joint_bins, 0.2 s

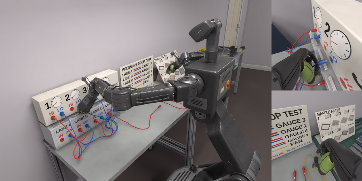R joints 83 79 -85 125 50 -62 114, 491 -304 189, 35 46 -81, 71 -69 -9, 4, tips 17 33 107, 18 61 108, 6 43 74, -10 40 66, -22 39 59. L joints 93 61 -98 82 60 -74 129, 596 467 162, 48 -22 -85, 1 -97 26, 0, tips 17 -38 106, 20 -54 108, 7 -45 62, -10 -43 56, -22 -42 51. Torso joints 426. Base. Camera -333 972 738, 62 -66 -42, -74 -66 -6

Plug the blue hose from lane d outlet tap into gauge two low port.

128 128 128 128 128 128 128 12 128 128 128 128 128 128 128 128 128 128 128 128 128 128 128 128 128 128 128 128 128 128 0 128 128 128 128 128 128 128 128 128 128 128 128 128 128 128 128 128 128 128
